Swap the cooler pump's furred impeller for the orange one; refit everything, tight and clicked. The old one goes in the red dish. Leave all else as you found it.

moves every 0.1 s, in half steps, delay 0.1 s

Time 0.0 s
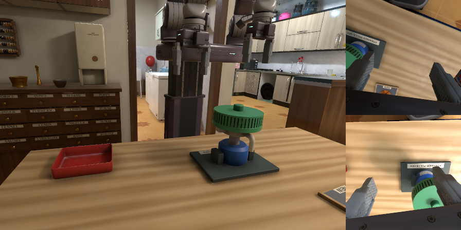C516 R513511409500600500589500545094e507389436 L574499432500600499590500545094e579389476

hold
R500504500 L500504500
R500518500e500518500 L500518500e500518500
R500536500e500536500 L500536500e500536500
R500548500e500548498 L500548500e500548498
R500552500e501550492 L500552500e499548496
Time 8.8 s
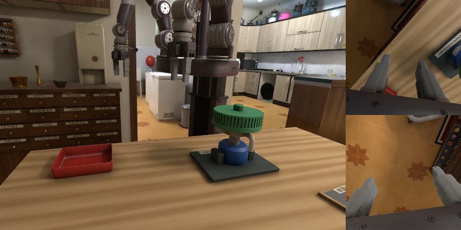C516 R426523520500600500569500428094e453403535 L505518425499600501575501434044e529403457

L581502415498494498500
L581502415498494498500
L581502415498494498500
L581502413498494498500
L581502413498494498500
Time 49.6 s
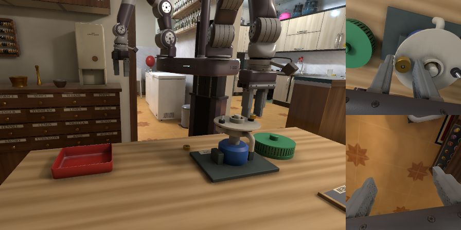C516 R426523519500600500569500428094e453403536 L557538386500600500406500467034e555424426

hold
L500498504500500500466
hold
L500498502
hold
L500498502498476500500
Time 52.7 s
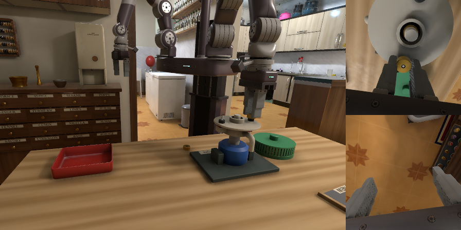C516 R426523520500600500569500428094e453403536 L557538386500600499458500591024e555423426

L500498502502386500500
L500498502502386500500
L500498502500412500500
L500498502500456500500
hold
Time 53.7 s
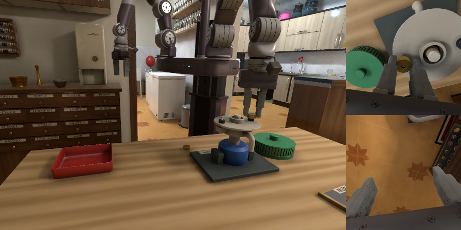C516 R426523520500600500569500428094e453403536 L557538386500600500402500522030e555423426

L500498502500554500500
L500498502500588500500
L500498502500606500500
L500498504500610500500
L500498504500610502500
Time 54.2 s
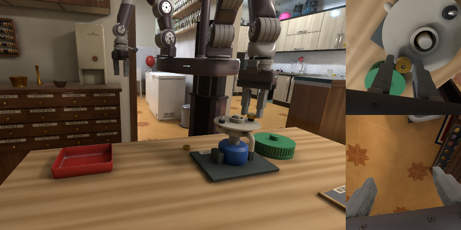C516 R426523519500600500569500428094e453403536 L557538386500600500435500576033e555424426

L502498502500610502500
L502498502500610500500
L500498502500610500500
L500498502500608500500
L500498502500608500500
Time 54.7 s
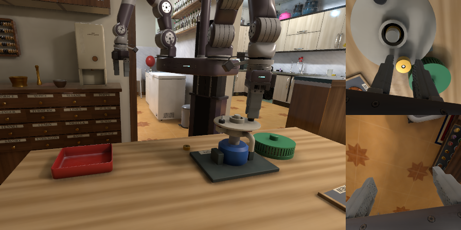C516 R426523519500600500569500428094e453403536 L557538386500600500529500596033e555424426

L500498504500610500500
L500498504500610502500
L500498502500610502500
L500498502500610500500
L500498502500610500500
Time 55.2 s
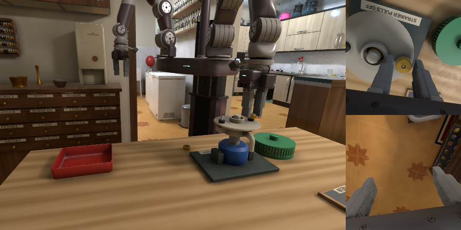C516 R426523520500600500569500428094e453403536 L557538386500600500596500528033e555424426

L500498502500610500500
L502498502500610500500
L502498504500610500500
L500498504500608500500
L500496502498608500500
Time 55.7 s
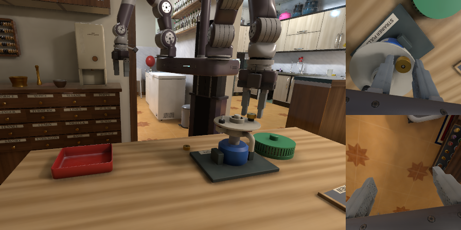C516 R426523519500600500569500428094e453403536 L557538386500600500576500435033e555424426

L500496502498610500500
L500498502500610500500
L500500502500610500500
L500498502500602500467
L502498504500560500500
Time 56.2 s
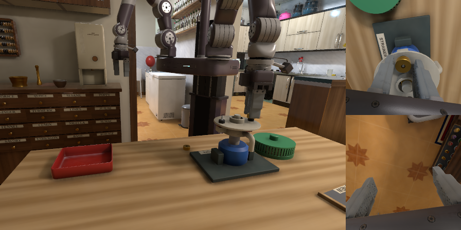C516 R426523520500600500569500428094e453403536 L557538386500600500488500401031e555424426

L500496502500510500500
L500496502500452500500
L500496502500412500500
L500496502500394500500
L500496502500390500500
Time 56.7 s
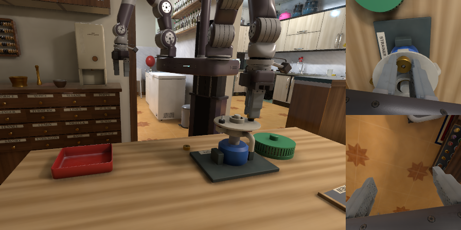C516 R426523519500600500569500428094e453403536 L557538386500600500513500401024e555424426

L500496502500390500500
L500496502500390500500
L500496502500390500500
L500496502500390500500
L500496502500390500500
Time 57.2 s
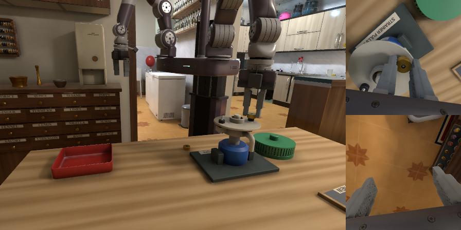C516 R426523519500600500569500428094e453403536 L557538386500600500590500457024e555424426

L500496504500390500500
L500496504500390500500
L500496504500390500500
L500496502500390500500
L500496502500390500500
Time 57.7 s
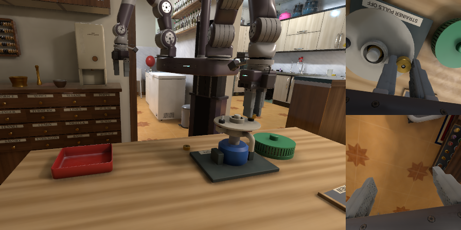C516 R426523519500600500569500428094e453403536 L557538386500600500585500552024e555423426

L500496502500390500500
L500496502500390500500
L500496502500390500500
L500496502500390500500
L500496502500390500500
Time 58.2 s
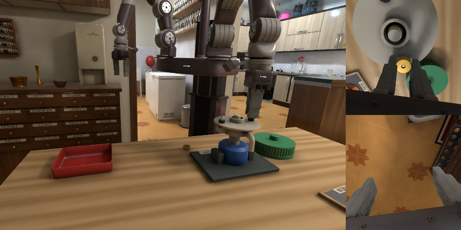C516 R426523520500600500569500428094e453403536 L557538386500600499503501600024e555423426

L500496502500392500500
L500496502500390500500
L500496502500390500500
L500496502500390500500
L500496502500398500500
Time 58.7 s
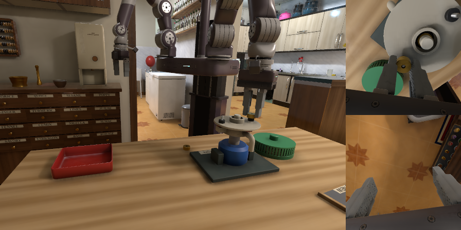C516 R426523520500600500569500428094e453403536 L557538386500600499418501557024e555423427

L500496502500434500500
L500496502500474500500
hold
hold
L500496502500506500510
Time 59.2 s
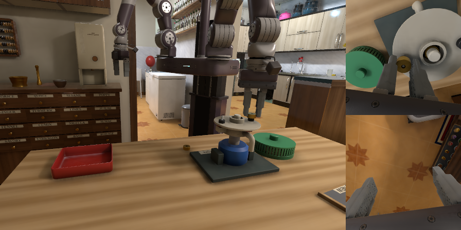C516 R426523519500600500569500428094e453403536 L557538386500600500402500521024e555423427

L500496502500518500509
L500498502500552502500
L500500504502588502500
L500498504500606500500
L500498502500610500500
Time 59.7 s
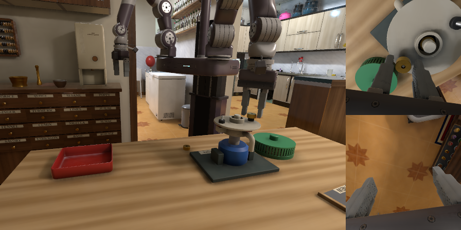C516 R426523520500600500569500428094e453403536 L557538386500600500422500562033e555424426

L500498504500610500500
L500498504500610500500
L500498502500610500500
L500498502500610500500
L502498502500610502500
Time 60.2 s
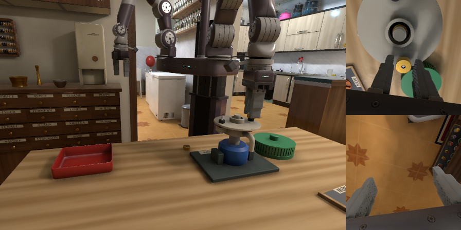C516 R426523520500600500569500428094e453403536 L557538386500600500510500600033e555424426

L502498504500610502500
L500498504500608500500
L500498502500610500500
L500498502500610500500
L500498502500610500500
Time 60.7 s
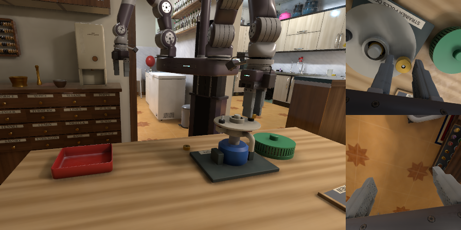C516 R426523520500600500569500428094e453403536 L557538386500600500588500547033e555424426

L500498504500610500500
L500498502500610500500
L500498502500610500500
L500496502500610500500
L500496502500610500500
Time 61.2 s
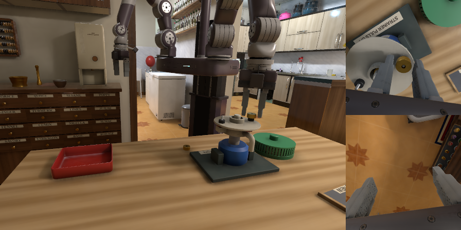C516 R426523520500600500569500428094e453403536 L557538386500600500587500451033e555424426

L502498502500610502500
L502498504500608502500
L500498504498610500500
L500498502498610500500
L500498502500602500467
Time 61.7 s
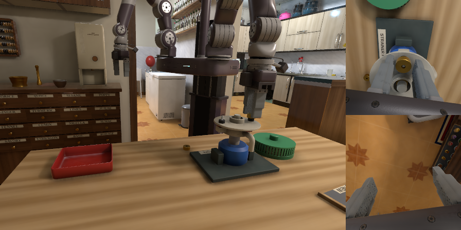C516 R426523519500600500569500428094e453403536 L557538386500600500507500400033e555423427

L500498502500560500500
L500498502500508500500
L500498502500452500500
L500498502500412500500
L500498502500394500500
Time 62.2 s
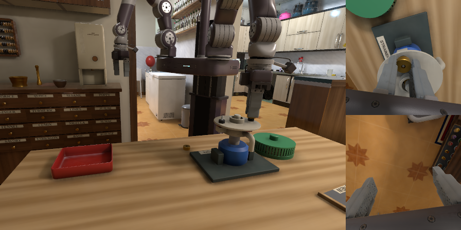C516 R426523520500600500569500428094e453403536 L557538386500600500493500400024e555424427

L500498502500390500500
L500498502500390500500
L500498502500390500500
L500498502500390500500
L500498502500390500500
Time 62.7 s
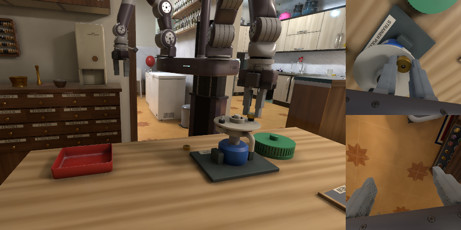C516 R426523520500600500569500428094e453403536 L557538386500600500573500432024e555424427

L500498502500390500500
L500498502500390500500
L500498502500390500500
L500498502500390500500
L500498502500392500500
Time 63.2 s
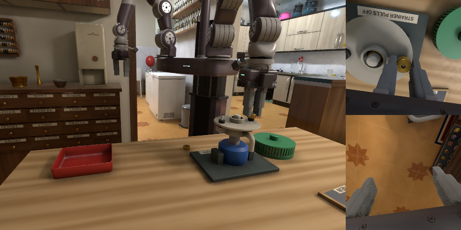C516 R426523520500600500569500428094e453403536 L557538386500600500594500534024e555423427

L500498502500390500500
L500498502500390500500
L500498502500390500500
L500498502500390500500
L500498502500390500500
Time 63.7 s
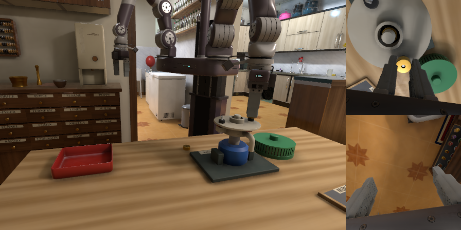C516 R426523520500600500569500428094e453403536 L557538386500600500523501597024e555423427

L500498502502390500500
L500498502502390500500
L500498502500390500500
L500498502500390500500
L500498502500390500500
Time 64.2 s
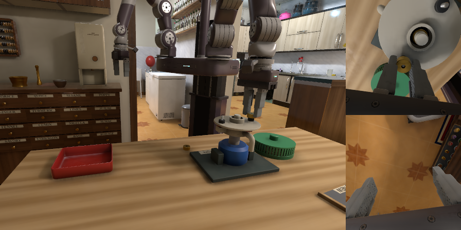C516 R426523520500600500569500428094e453403536 L557538386500600500431500572024e555424427

L500498502500398500500
L500498502500436500500
L500498502500474500500
hold
hold
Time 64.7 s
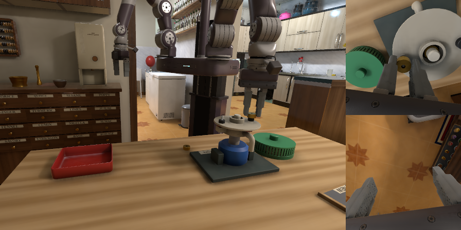C516 R426523520500600500569500428094e453403536 L557538386500600500402500521024e555423427

L500498502500506500510
L500498502500518500500
L500498502500554500500
L500498504500588500500
L500498504500606500500
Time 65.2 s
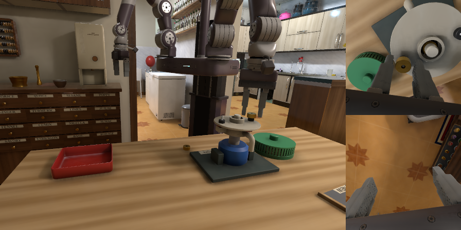C516 R426523519500600500569500428094e453403536 L557538386500600500411500546034e555424427

L500498502500610500500
L500498502500610500500
L502498502500610500500
L502498502500610502500
L500498502500610502500
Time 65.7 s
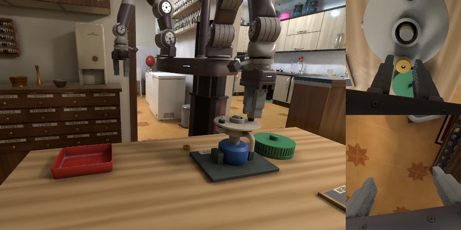C516 R426523519500600500569500428094e453403536 L557538386501600500490500599034e554424427

L500498504500610500500
L500498504500608500500
L500498502500610502500
L500498502500610502500
L500498502500610500500
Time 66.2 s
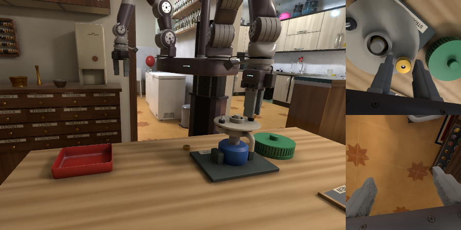C516 R426523520500600500569500428094e453403536 L557538386500600500578500563034e555424427

L500496502500610500500
L500496502500610500500
L502498502500610500500
L502498504500610500500
L500498502500608502500
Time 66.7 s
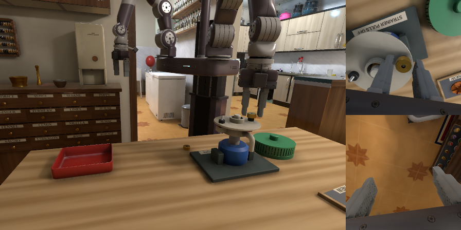C516 R426523520500600500569500428094e453403536 L557538386500600500595500469034e555424427

L500498502500610502500
L500498502498610500500
L500498502498608500500
L500498504500610500500
L500498504500610500500
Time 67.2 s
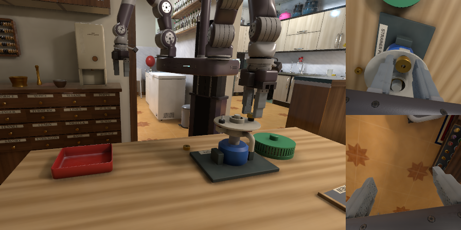C516 R426523520500600500569500428094e453403536 L557538386500600500527500404034e555423427

L500498502500602500466
L500498502500560500500
L502498502500508500500
L502498502500452500500
L500496502500412500500
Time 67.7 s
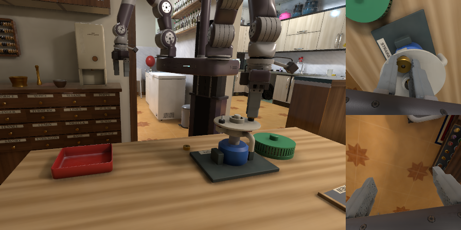C516 R426523520500600500569500428094e453403536 L557538386500600500477500403023e555424427

L500496502500394500500
L500496502500390500500
L500496502500390498500
L500496502500390498500
L500496502500390500500
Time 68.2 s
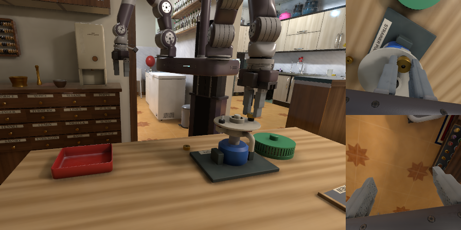C516 R426523519500600500569500428094e453403536 L557538386500600500566500425023e555424427

L500496502498390500500
L500496502498390500500
L500496502500390500500
L500496502500390500500
L500496502500390500500
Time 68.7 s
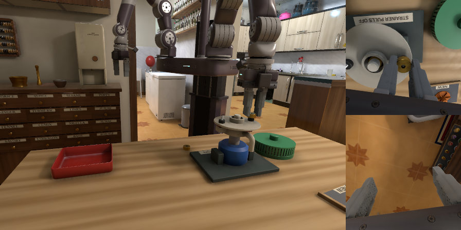C516 R426523519500600500569500428094e453403536 L557537386500600500599500514023e555424427

L500496502500390500500
L500494502500390498500
L500494502500388498500
L500494502500390498500
L500494502498390500500
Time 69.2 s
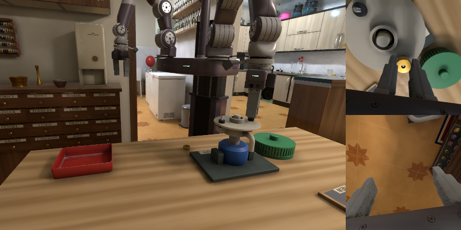C516 R426523519500600500569500428094e453403536 L557537386500600500541500591023e555424427

L500494502498390500500
L500494502500390498500
L500494502500390498500
L500494502500390500500
L500494502500392500500
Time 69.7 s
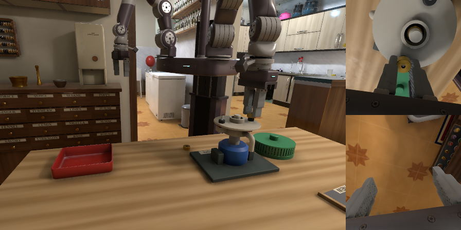C516 R426523519500600500569500428094e453403536 L557537386500600500455500589023e555423427

L500494502500390498500
L500494504500396498500
L500498504498434500500
hold
L500498502500496500500
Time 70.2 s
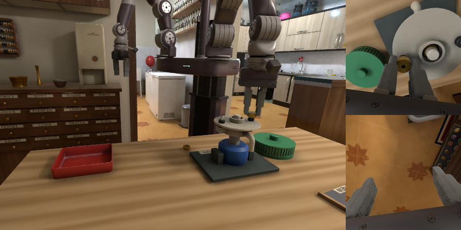C516 R426523519500600500569500428094e453403536 L557537386500600500402500522023e555423427

hold
hold
L500484504
L502470504500504500500
L510460501500516500500
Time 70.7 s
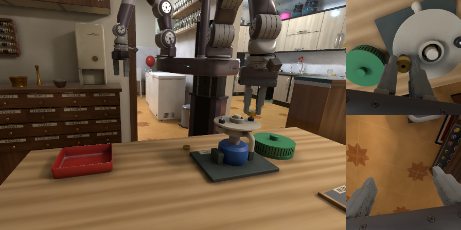C516 R426523519500600500569500428094e453403536 L557535386500600500402500522023e555422428

L522460499500530500500
L544472494500548500500
L565488488500564500500
L575502484500574500500
L577512484500580500500
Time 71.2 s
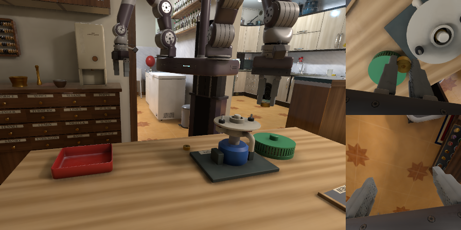C516 R426523520500600500569500428094e453403536 L567529384500600500418500558023e559419430

L571524486500586500500
L563538488500588500500
L550554491498588500500
L536566494498590500500
L520572497498588498500
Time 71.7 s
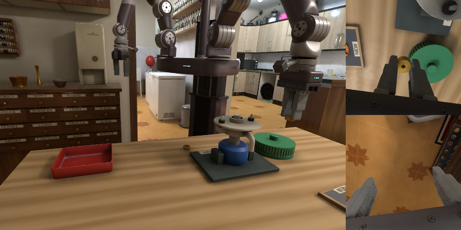C516 R426522519500600500569500428094e453403536 L584539380499600500482499598023e570428425

L508576500498588498500
L502578504498584500500
L500578504498582500500
L498578502498576500500
L498576502498568500500
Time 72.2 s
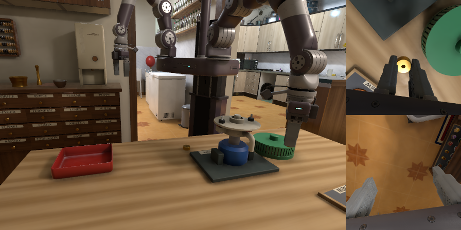C516 R426522519500600500569500428094e453403536 L586559380500600500555500583023e573443418

L498568504500550500500
L498556504500532500500
L498538502498514498500
L498524502498504498500
hold
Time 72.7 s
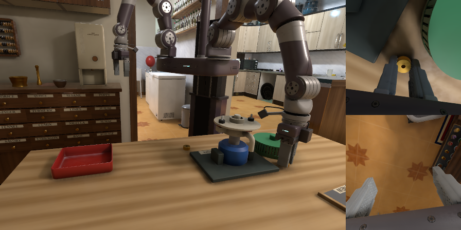C516 R426522519500600500569500428094e453403536 L585574380500600500579500561023e574457415

L500502502
hold
hold
L500498502
hold
hold
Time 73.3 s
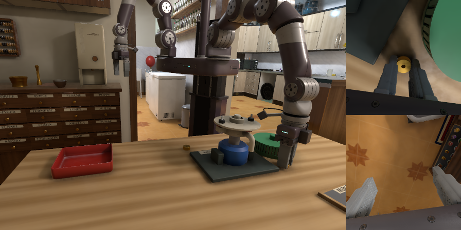C516 R426523520500600500569500428094e453403536 L585575380500600500579500561023e574458415

hold
L500498502500500500511
hold
hold
hold
L500492502
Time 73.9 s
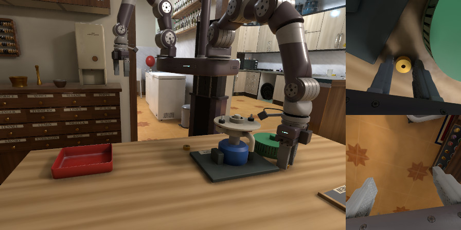C516 R426522519500600500569500428094e453403536 L586575379500600500579500561034e574458415

L498478504
L498458504500504500500
L500434502500514500500
L500414502500524500500
L500402502500532502500
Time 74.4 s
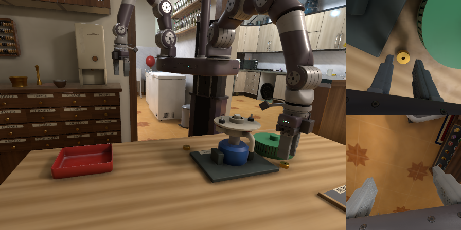C516 R426523519500600500569500428094e453403536 L585565380500600500583500556034e574451416

L498394502500538502500
L494394502500540500500
L480398501500542500493
L456408501502542500500
L432426500502544500500
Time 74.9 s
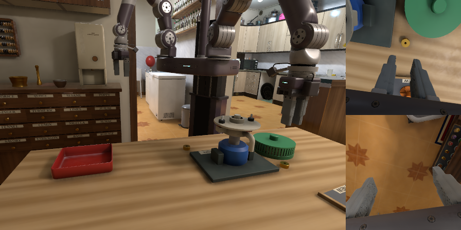C516 R426522520500600500569500428094e453403536 L583539380500600499597500524027e570431423

L412450499502544500500
L400472500500546502500
L396488500500546502500
L394496500500544502500
L392500500500544502500
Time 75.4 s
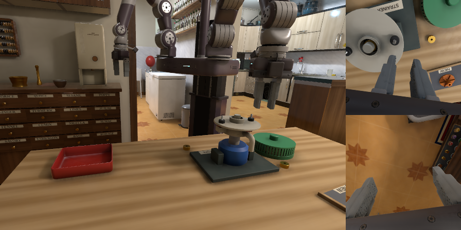C516 R426523520500600500569500428094e454403536 L559530379500600500599499484027e557422427

L396500500500542502500
L404498501500540500500
L422500500500536500500
L450508501500534502500
L476514499500528502500
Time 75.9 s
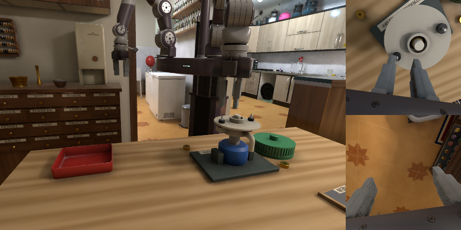C516 R426523520500600500569500428094e454403536 L535530379501600500587499451027e543423427

L492510500500516502500
hold
L498498502
hold
hold
hold
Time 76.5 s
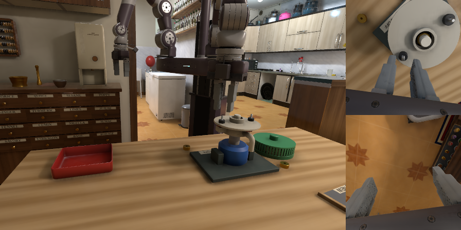C516 R426523520500600500569500428094e454403536 L533532379500600500582500443027e541424426

L500512502
L500526502
L500532502
L500530502
L500524502
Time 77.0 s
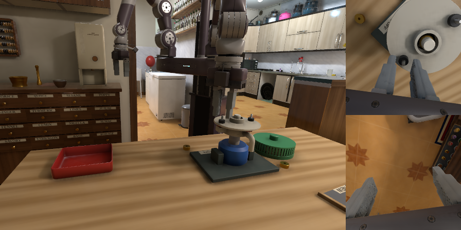C516 R426523520500600500569500428094e454403536 L533538379500600500582500443027e541427424

L500518504
L500508504
hold
hold
L500498502500500500473
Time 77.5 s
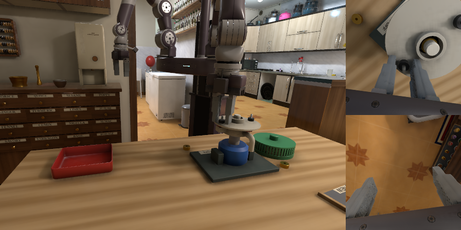C516 R426523520500600500569500428094e454403536 L533541379500600500582500443027e540430422

hold
hold
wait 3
L500484502
L500468502
L500458502
